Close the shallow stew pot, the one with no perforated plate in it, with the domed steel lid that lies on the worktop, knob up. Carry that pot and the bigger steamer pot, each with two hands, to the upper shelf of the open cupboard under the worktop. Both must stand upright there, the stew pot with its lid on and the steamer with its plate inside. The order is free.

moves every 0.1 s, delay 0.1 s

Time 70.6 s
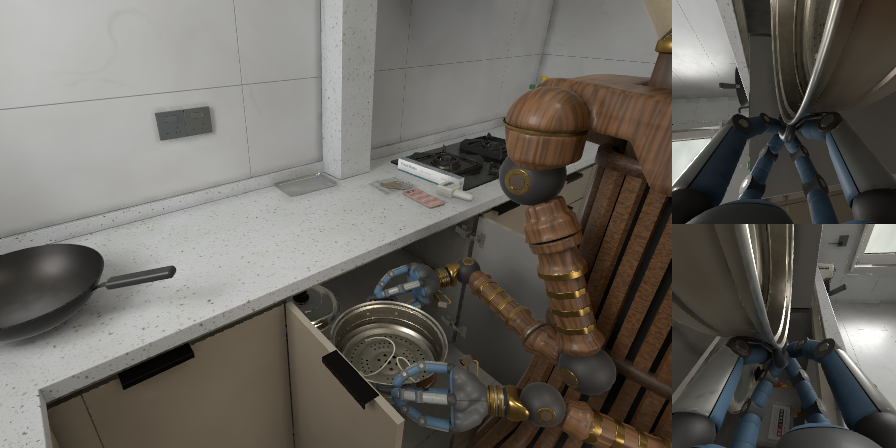C528 R532685490404513473472430566011t500481678i518500678m500511678r489500678e638675412 L534685404404517524528570566011t500520677i519500678m500490678r490501678e697686350

R500518497e501519498 L501517504e499520502
R501517497e501519498 L500515504e498520501
R501517497e501519498 L500516504e498520501
R500518497e501519498 L501516504e499520501
R501518497e501519498 L501516504m501532476e499520501
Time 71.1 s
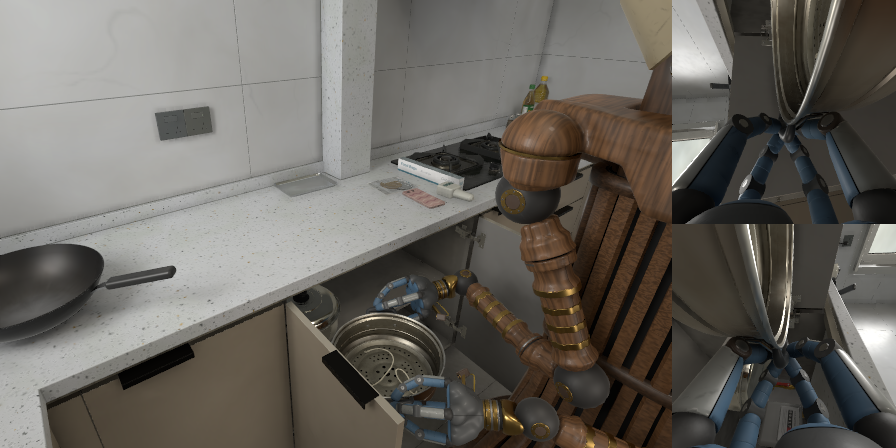C528 R532696490404513473472430566011t500481678i518500678m500511678r489500678e638686412 L534696404404517524528570566011t500520677i519500678m500489678r489501678e697697350

R501516497e501519498 L501514504e498520501
R500516497e501519498 L501515504e498520501
R500518497e501519498 L501516504e499520501
R501518497e501519498 L500516504e499520501
R501517497t500529480m502471479e501519498 L500515504e498520501
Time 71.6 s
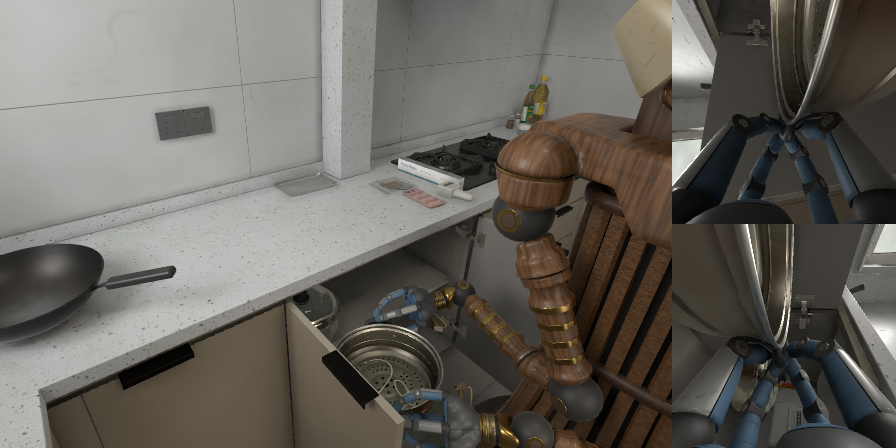C528 R532707490404513473472430565011t500481678i518500678m500511678r489500678e638697412 L534707404404517524528570566011t500520677i519500678m500489678r490501678e697708350

R500516497e501519498 L501514504e498520501
R500514497e501519499 L501512504i468507479e498520501
R501510497e501516499 L501508504e498517501
R501505497e501509498 L501503504e498511501
hold
